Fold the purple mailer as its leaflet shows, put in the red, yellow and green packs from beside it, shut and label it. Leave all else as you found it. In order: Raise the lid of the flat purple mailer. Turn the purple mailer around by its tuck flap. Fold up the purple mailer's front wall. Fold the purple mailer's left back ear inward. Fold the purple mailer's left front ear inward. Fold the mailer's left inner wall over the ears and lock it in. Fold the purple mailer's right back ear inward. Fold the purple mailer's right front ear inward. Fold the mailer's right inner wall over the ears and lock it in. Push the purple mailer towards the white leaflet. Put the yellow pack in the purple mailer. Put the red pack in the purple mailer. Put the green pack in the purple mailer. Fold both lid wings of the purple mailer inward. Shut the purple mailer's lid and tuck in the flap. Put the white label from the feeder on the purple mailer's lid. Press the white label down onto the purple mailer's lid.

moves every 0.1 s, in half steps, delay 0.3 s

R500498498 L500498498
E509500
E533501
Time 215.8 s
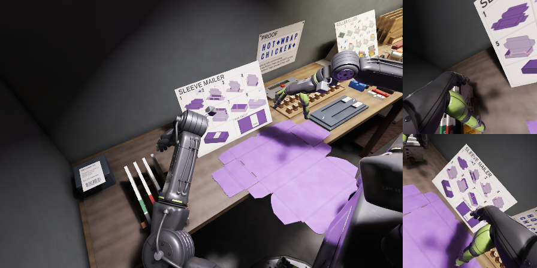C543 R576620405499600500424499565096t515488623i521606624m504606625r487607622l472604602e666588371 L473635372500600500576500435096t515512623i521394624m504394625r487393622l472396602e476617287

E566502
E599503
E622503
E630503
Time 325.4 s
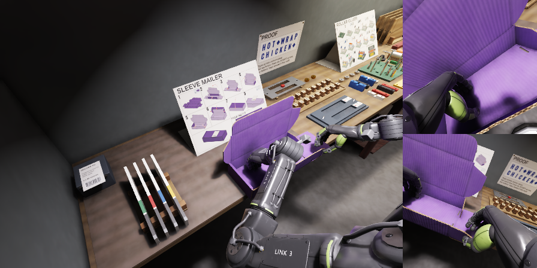C543 R607657395463593496454485588021t515528624i521565626m504565626r487565622l472567609e709599366 L551666373509599494550490414045t515484625i521423626m504424625r488422622l473420609e520631289

R436500485475490484500t501503500
R443502466475490487500 Lm500501502
R460504450479492487500t502502500
R475504447483494490500 Lm500500502
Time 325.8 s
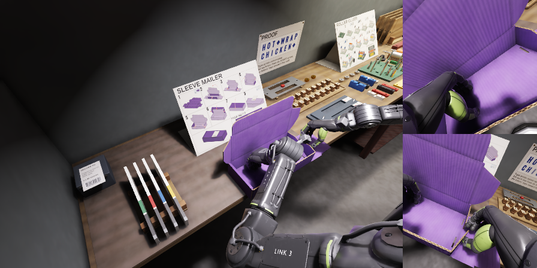C543 R594657399472594481448502585021t514528624i521564626m504565626r487565622l472567609e694606375 L551666374509599494550490414045t515484625i521424625m504424625r488422622l473420609e520631289

R489502464 Li501498500
R496500485497498498500 Lm500500502
Lm500499502
Rt501498501
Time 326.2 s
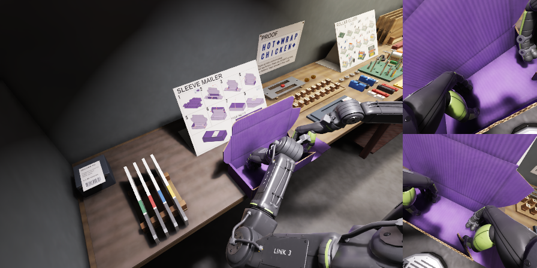C543 R586658389481592465444519581018t515531624i521564626m504565626r487565622l472567609e686610377 L551666373509599494550490414045t515484625i521424625m504424625r488422622l473420609e520631290

R500494500t501493501i500505500m500505500r500505500l500505500 Li500499500
R504468511502500501500t501478500i500517500m500517500r500517500l500516500
R513440522508502503500t500472499i500519500r500517500l499518500 Lm500499502
R538428536524508508500t500475498r500514500l500513500
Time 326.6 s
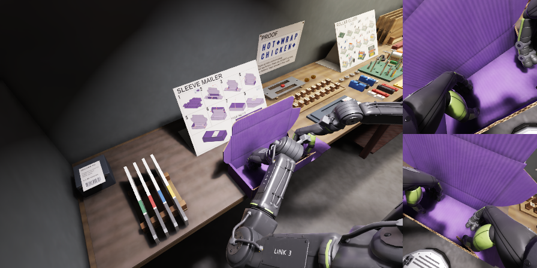C543 R586658388482592465444520580019t516531625i521565626m504565626r487565622l472567609e686610378 L551666373509599494550490414045t515484625i521423625m504424625r488422622l473420609e520631290

R564434542539514514500t499489498m500507499 Lm500498502
R585460533549516514500t499502500m500504500 Li499499500
R595488520552514511500t499507501e596428451
R584506507550510510500
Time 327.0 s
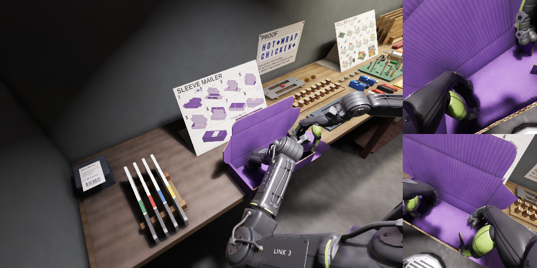C543 R592646395477595477447507584065t516503624i521584626m504581626r487584622l472586610e696601377 L551666373509599494550490414045t515484625i521423625m504424625r488422622l473420609e520631289

R568514498546508509500
R552520491543506509500l500500499 Li500501501m501499503
R536528484543506509500t500501500e524524453
R529538481544506510500e513554445
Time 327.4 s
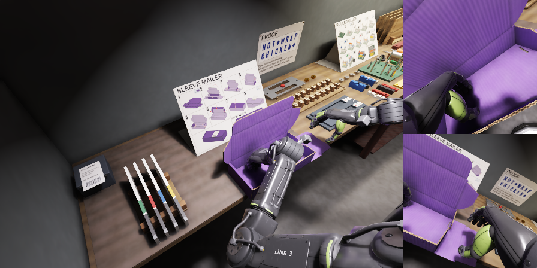C543 R609644400469594512455475586062t515508624i521584626m504585626r487585622l472586610e711591369 L551666373509599494550490414046t515484625i521422625m504423625r488422622l473420609e520631290

R526554482548506513500l500501500e503572438 Li500501500
R520568483545504513500e492582437
R506574492528502509500e481576451 Lm501498502
R494570505
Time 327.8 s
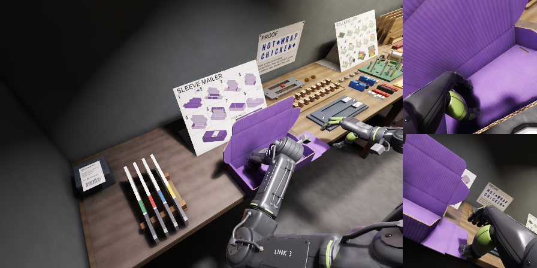C543 R619651399463581546463442573060t515509624i521584626m504585626r487585622l472586609e716598356 L551665373509599494550490414046t515484625i521423626m504423625r488422622l473420609e520631289

R490540510 Li499501499
Lm500498502
R499500502
hold
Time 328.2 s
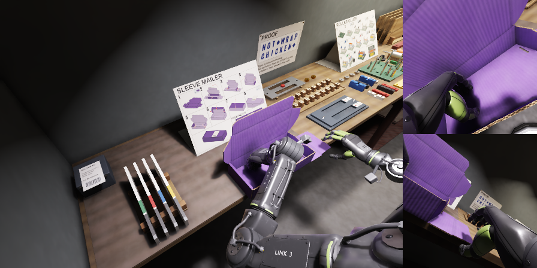C543 R620666399460569560468428562060t515509624i521584626m504585626r487585622l472587609e712610348 L551665373509599494551490414046t515484625i521423626m504423625r488422622l473420609e520631290

R498498503 Li501499501
R491496516
R483494530
R482488531
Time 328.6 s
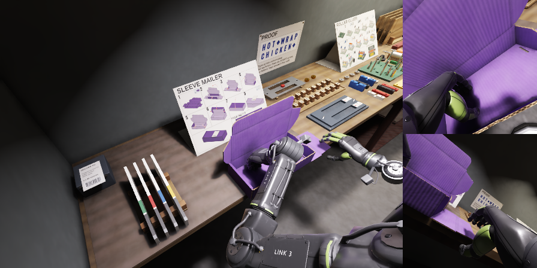C543 R620666399460570559468428562060t515509624i521584626m504585626r487585622l472587609e712610348 L551666373509599494550490414045t515484625i520424625m504423625r488422622l473420609e520631290

R487480525
R491462516 Li501499500
R490448510
R484434505498504499500
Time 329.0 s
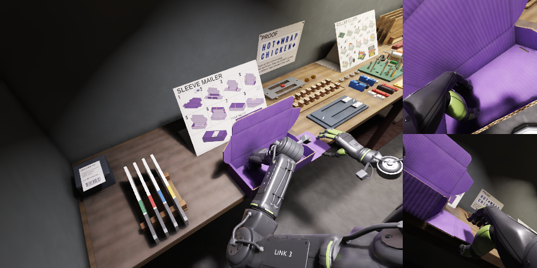C543 R617665405460570560468428562060t515509624i521584626m504585626r487585622l472587609e710611351 L551665373509599494551490414045t515484625i521424626m504423625r488422622l473420609e520631290

R475426504494508501500t500502500
R462426497486514502500e486504519 Lm500498503
R450430493483518503500t500504500e467530518
R441444486481522506500t501504500e442564507
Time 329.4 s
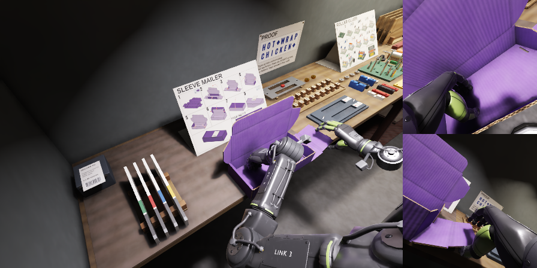C543 R615653406461571559469430564062t515507624i521584626m504585626r487585622l472587609e712607354 L551665373509599494551490414046t515484625i521424625m504423625r488422622l473420609e520631290

R442460485481524506500 Li500499500
R461478489488516503500 Lm500498503
Li499499500
hold
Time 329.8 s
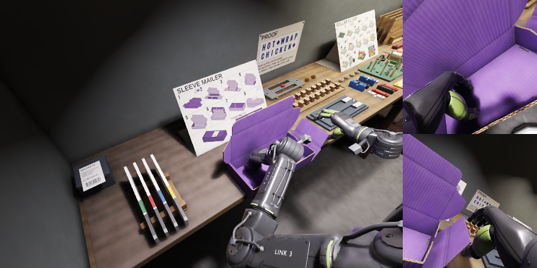C543 R605640404467577554481438576060t514509624i521584626m504585626r487585622l472587609e701619356 L551665373509599494550490414045t515484625i522424625m504423625r488422622l473420609e520631290

Rt502501501
hold
R494498498499500502500
R480494493493500512500t501500500
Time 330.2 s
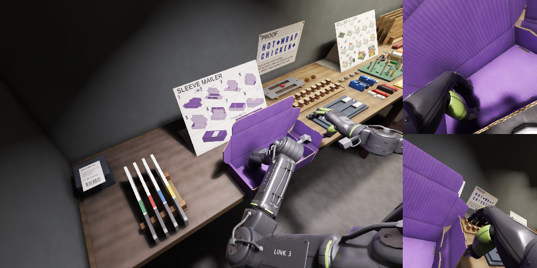C543 R602639403469579553485441579059t515511624i521584626m504585626r487585622l472587609e698621356 L551665373509599494550490414046t515484625i521423625m504423625r488422622l473420609e520631290

R464490488486498522500t500499500 Lm500497503
R457496488481496529500
R457506491479494532500t500499500
R464522488479492529500
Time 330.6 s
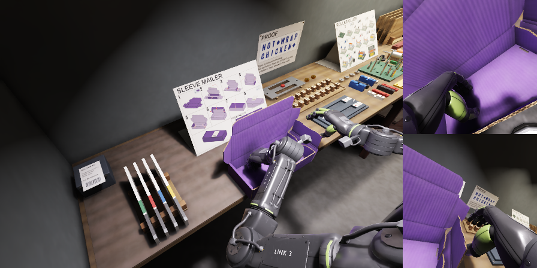C543 R598638402461578549489444582058t515511625i521584626m504585626r487585622l472587609e696623355 L551665373509599494550490414046t515484625i521423625m504423625r488422622l473420609e520631290

R469532487480492527500t503498500e503504490 Li501499500
R474538488482492524500t505497500
R478540489487490518500 Li501500500
R488526493493494510500t504495500 Li500501500
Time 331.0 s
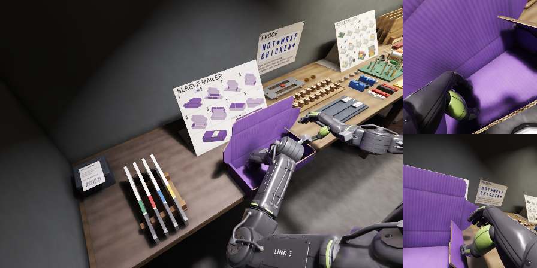C543 R590641400444575536495454589058t512512625i521584626m504585626r487585622l472587609e694625353 L551665373509599494550490414046t515484625i521423625m504423625r488422622l473420609e520631290

Rt502495499
R498502499t500495499
hold
Rt497504500i500496500m500495500r500495500l500495500 L503516490t500505500i500494500m501490503r500494500l500495500
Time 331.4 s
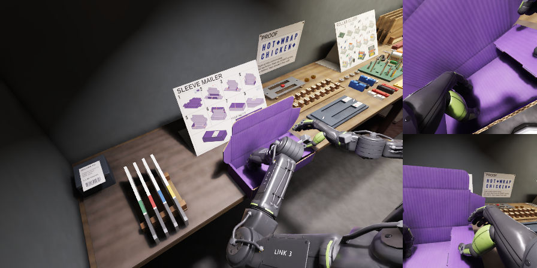C543 R587647398434571527495461592059t518510624i521584626m504585626r487585622l472587609e695626351 L551665373509599494550490414046t515484625i521423625m504423625r488422622l473420609e520631290

Rt497506501 L503486492t500517500i500482500m501481503r500484500l499484497e494492508
R498500496i500496500m500495500r500495500l500495500 L502450497t500521500i500479500m501470501r500483500l499482496e489484522
Rt497500501i500499500m500499500r500496500l500497500 L501412506493500492500m500475497r500486500
R500500497t498507499i500495499m500497499 L510398507494502488500t500507499m499494497r500492500l500495498
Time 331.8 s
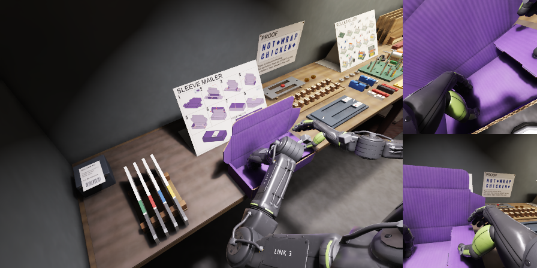C543 R587647398435571527495461592053t518513624i521581626m504581626r487581622l473583609e695626351 L551664372510599492550488414059t515490625i521416626m504416628r488415622l473413609e520630290

R501500496500500500500t499518497i500489499m500494499 L540424502505512479500m499505499
R500500493t501529493i500484497m500491498 L573464499521522471500m500507500
R500500493t498494500i500502500m500500501 L594490500534526471500
R500500493t498482503m500503501 L601502505539526474500
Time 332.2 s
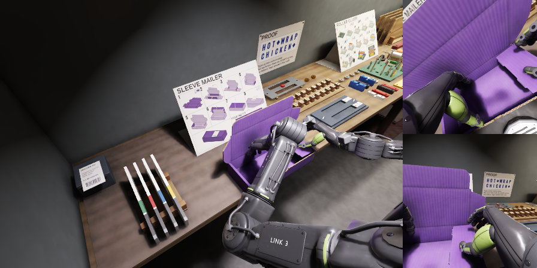C543 R586647397435571527495461592038t516522624i521575625m504577625r487578622l473580609e695626350 L555647374518598491546483413091t515505625i521401626m504397625r487401622l472401605e519627297

R499500494t497474504 L591516522531518478500
R499500494t497481502 L573530539517508483500e539518501
R498500496t498486500 L540540527506502489500e524512498
R501498498 L509542504502500494500e507510483
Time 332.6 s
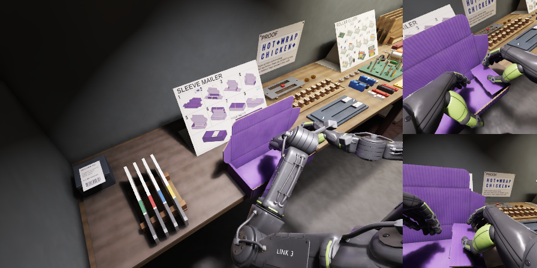C543 R587648397435571527496461592038t516523624i521576625m504576625r487578622l473580609e695626350 L574646376535593508529497404089t515505624i521401626m504401625r488401622l472401605e523632291

R517482507t499498500 L495528494502498497500e499506482
R535468520503496500500t500507500 Lm499500500e499502492
R556476539506486499500t501509500
R567494547510474497500t501507500
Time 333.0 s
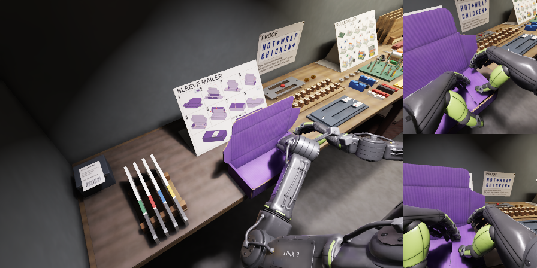C543 R588647397435571527496461592054t514507624i521577625m504577625r487578622l473580609e697625350 L581654380542590512527500404089t515505624i521401626m505401625r488401622l472401605e528635288

R545512533516466489500
R513522512523466479500e517456525
R491524498529468474500t500501500e497480528
R482522494531468471500e491490526
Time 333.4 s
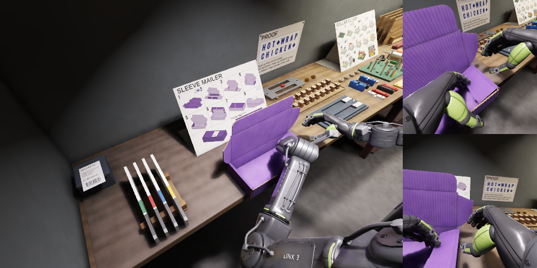C543 R599644405433571522482456588046t515516625i521577625m504577625r487578622l473580609e708611355 L581654380542590512527501404089t515505624i521401626m504401625r488401622l472401605e528635288

R475516487533470472500e485498524
R470510480535472476500e482502521 L501498498
R468506476534472478500e480506520
R471504479531476481500e481504519 Lm500499500
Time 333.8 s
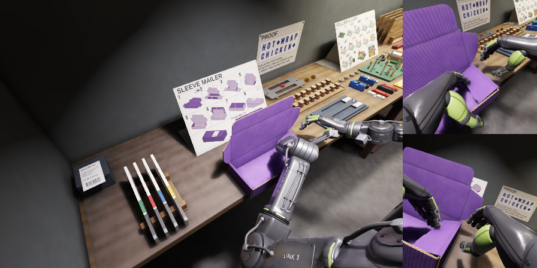C543 R597650405444580523450445567045t515517625i521577625m504577625r487578622l473580609e708605362 L581654380542590512527501404089t515505624i521401626m504401625r488401622l472401605e528635288

R482500487518486489500e489502512
R494498495508494496500e496500505
Lm501499500
R500498497500500500500
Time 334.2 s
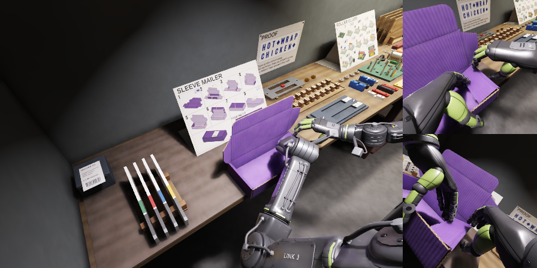C543 R591652402451581532433441546045t515517625i521577625m504577625r487578622l473580609e705606365 L581654380542590512528500404089t515505624i521401626m504401625r488401622l472401605e528635288

R500498497
L501502498
R498498496 L508516496498500503500
L519532491497500508500
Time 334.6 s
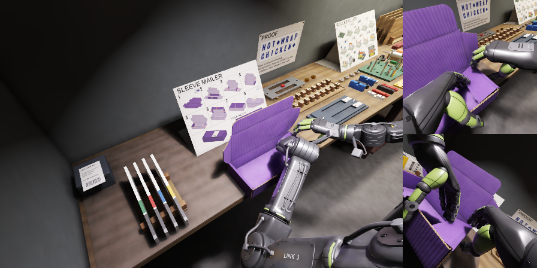C543 R591652402451581532432441544045t515517625i521577625m504577625r487578622l473580609e704606365 L581654380542590512528500404089t515505624i521401626m504401625r488401622l472401605e528635288

R498500496 L528538493495502514500
R496500495 L532534497495502516500
L536526502497500515500i500503500m500501500
R495498496 L535516506496500512500i500504501
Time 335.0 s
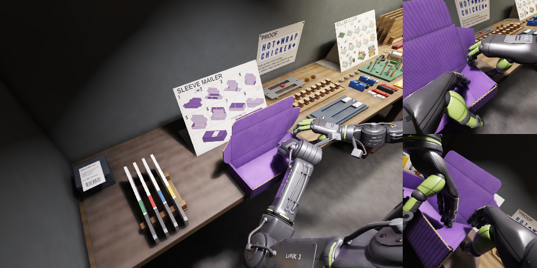C543 R591652401451581532432441544045t515517625i521577625m504577625r487578622l473580609e704606365 L584660380537592511528500404091t515505624i521399625m504400625r488401622l472401605e532637289

R495498496 L528504509
R494500495 L526500509499502502500
Rt504501500 L527500510i503502500
R494500495t507502500 L529500511
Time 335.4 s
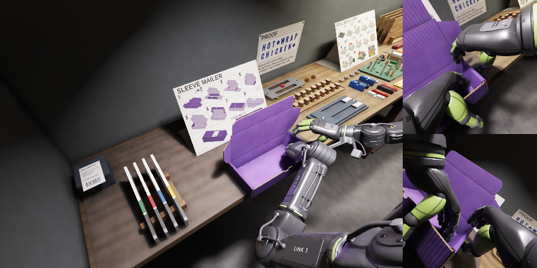C543 R590652401451581532432441544046t512516624i521577625m504577625r487578622l473580609e704607366 L590664381528596509529501404089t515505624i517401625m504401625r488401622l472401605e539637293

Rt510503500 L524500508i507500501
Rt512505501 Li509500501
Rt514506501 Li510500501
Rt515506501 Li510500501m501500500
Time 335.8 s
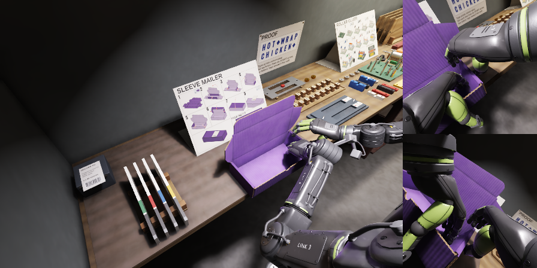C543 R590652401452581533431442544048t507513623i521577625m504577625r487578622l473580609e703607366 L593664383527596510530501405088t515505624i514403625m503402625r488401622l472401605e542637295

Rt515506500 Li510500501
Rt515506500 Li509501501
Rt515507500 Li509502501
R488500489t514507500 L509496502i509502501
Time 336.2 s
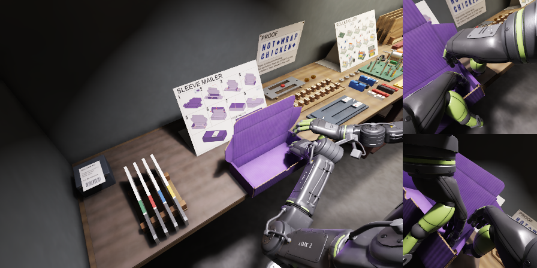C543 R591652401452581533431442544047t511515624i521577625m504577625r487578622l473580609e704607366 L594664383527596509530501404090t515505624i518401625m504401625r488401622l472401605e542637295

R485500487t514507500 L515496503
Rt515508500 Li509501500
L514496501
Rt517510499 Li510500500
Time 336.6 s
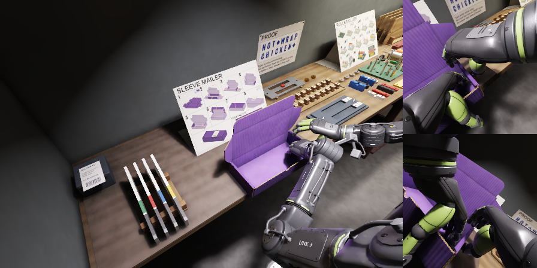C543 R590652401452581533431442543047t512514624i521577625m504577625r487578622l473580609e703607366 L594664383527596509530500405089t515505624i520402626m504401625r488401622l472401605e543637296

Rt518510499
R490500490 L513496499
R497498498t519511499 L504496498i511500500
R505500504496498505500 L497496498500510497500
R503506502t517511498 L498496499
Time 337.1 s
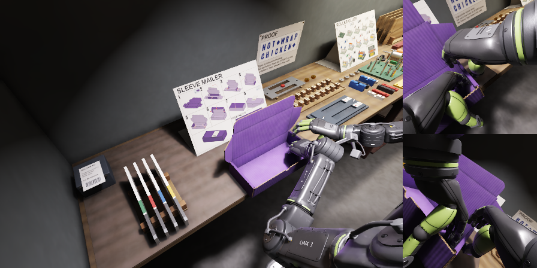C543 R590652401452581533431442543047t512515624i521577625m504577625r487578622l473580609e703606366 L594664384526596509531500405089t515505624i520402626m504401625r488401622l472401605e543637296

R498512496t513510498 Li507499500
R493514492t510508499
R492518494t508506499
R490520493t507504500
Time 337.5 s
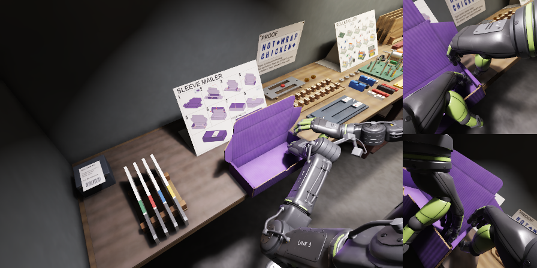C543 R592653403451581532431442543043t521519624i521577625m504577625r487578622l473580609e705606365 L593664383527596508529500404089t515505624i524402626m504401625r488401622l472401605e541637295

R492522491t506503499 Li505499499
R492522491t505501500
R492520494t505500500 L506494502i504499499
Rt504499501 Li503500500
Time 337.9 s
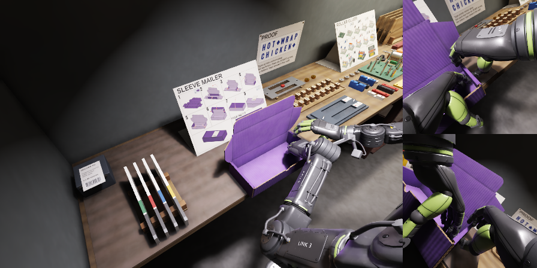C543 R593655403451581532431441543040t520521624i521577625m504578625r487578622l473580609e704608364 L593664383527596507528500404089t515505624i524402626m504401625r488401622l472401605e541637295

R492518494t503498501m501497502
R494516495t503490501i500507500m501505502r500507500l500507500 L503492500t500495500i500507500m500505500r500504500l500504502
R497504498t503479500i500515500m502515502r500514500l500513499 L495488496i498507500
R500490500t502478499m502518502r500513500 L486486492t500495500i498506500m500505500r500504500l500504502
